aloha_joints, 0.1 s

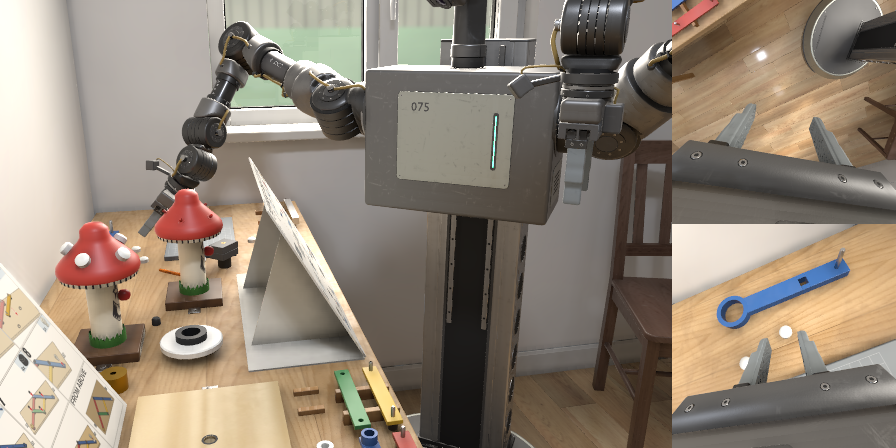R joints 50 124 -106 121 -9 -35 -45, 147 -749 60, 29 -58 -76, -89 -45 1, 36. L joints 146 36 -115 130 -69 41 -90, 380 240 314, 0 0 -100, -100 3 0, 72. Torso joints 627. Camera 1247 305 518, -86 -42 -30, -44 90 -1
[2.557, 0.635, -2.004, 2.274, -1.203, 0.711, -1.566, 0.65, 0.867, 2.173, -1.851, 2.117, -0.154, -0.612, -0.787, 0.33, 0.627]

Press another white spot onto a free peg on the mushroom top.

[2.556, 0.632, -2.003, 2.273, -1.203, 0.711, -1.565, 0.65, 0.889, 2.143, -1.881, 2.082, -0.140, -0.609, -0.796, 0.33, 0.627]
